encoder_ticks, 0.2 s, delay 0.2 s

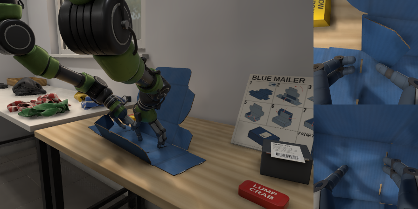R joints -21 0 72 42 -55 82, 452 -25 21, 24 -1 -97, 8 -100 3, 80, tips 0 -50 145, 12 47 147, -12 47 146. L joints 2 -2 67 57 -56 38, 511 150 16, 55 -6 -83, -13 -99 -1, 41, tips 0 29 129, 12 -29 131, -12 -29 130. Torso joints 796. Base. Camera -135 -561 330, 74 64 -21, 65 -76 1
1806,2044,2866,2521,1424,2976,80,0,-50,145,12,47,147,-12,47,146,2072,2025,2807,2697,1409,2476,41,0,29,129,12,-29,131,-12,-29,130,796,0,0,2048

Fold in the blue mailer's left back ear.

1818,2046,2840,2552,1430,2934,86,0,-50,146,12,48,146,-12,58,147,2073,2030,2802,2697,1409,2475,41,0,30,130,12,-28,131,-12,-29,130,796,0,0,2048
